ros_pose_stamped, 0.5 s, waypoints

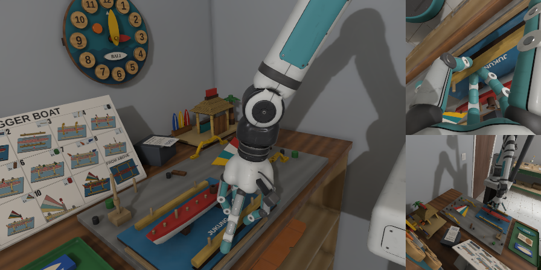R 403 180 60, 17 5 -98, 99 1 17, 14, tips 0 -16 146, 105 -35 136, 8 12 146, -8 12 146, -102 -33 139. Base. Camera 119 589 432, 64 -69 -35, -75 -66 -6
pose: {position: {x: 0.4034, y: 0.1802, z: 0.0604}, orientation: {x: 0.699, y: 0.710, z: 0.076, w: 0.043}}
gripper: {position: 0.0138}
thumb: {thumb_x: 0.0000, thumb_y: -0.0161, thumb_z: 0.1460}
index: {index_x: 0.1053, index_y: -0.0346, index_z: 0.1358}
middle: {middle_x: 0.0079, middle_y: 0.0118, middle_z: 0.1458}
ring: {ring_x: -0.0079, ring_y: 0.0120, ring_z: 0.1459}
little: {little_x: -0.1017, little_y: -0.0333, little_z: 0.1387}
base: {forward: 0.0000, left: 0.0000, turn_left: 0.000}

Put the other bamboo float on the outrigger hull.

pose: {position: {x: 0.4029, y: 0.1818, z: 0.0479}, orientation: {x: 0.697, y: 0.712, z: 0.083, w: 0.033}}
gripper: {position: 0.0000}
thumb: {thumb_x: 0.0000, thumb_y: -0.0107, thumb_z: 0.1430}
index: {index_x: 0.1054, index_y: -0.0347, index_z: 0.1357}
middle: {middle_x: 0.0060, middle_y: 0.0077, middle_z: 0.1435}
ring: {ring_x: -0.0066, ring_y: 0.0087, ring_z: 0.1436}
little: {little_x: -0.1036, little_y: -0.0340, little_z: 0.1372}
